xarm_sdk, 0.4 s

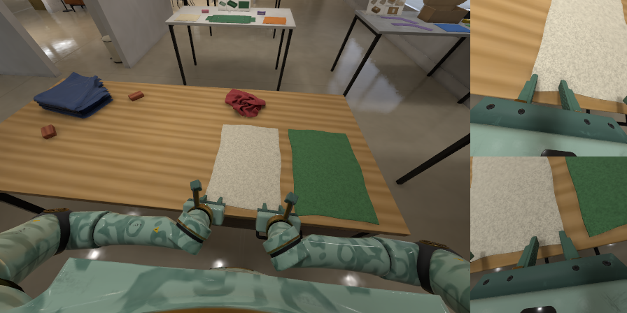R 332 -100 875, 68 -3 -74, -5 -100 0, 42. L 345 102 875, 68 -5 -73, -6 -100 1, 43. Base. Camera 122 6 1422, 60 5 -80, 8 -100 0
right.set_servo_cartesian([332.1, -99.7, 874.5, -179.8, -42.6, -3.3])
right.set_gripper_position(321)
left.set_servo_cartesian([344.9, 102.1, 874.8, 179.5, -42.7, -3.2])
left.set_gripper_position(332)
base.move(0.0, 0.0, 0.0)

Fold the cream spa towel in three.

right.set_servo_cartesian([332.5, -100.7, 873.2, -179.8, -42.6, -3.3])
left.set_servo_cartesian([345.4, 102.2, 874.0, 179.5, -42.7, -3.3])
base.move(0.0, -0.2, 0.0)
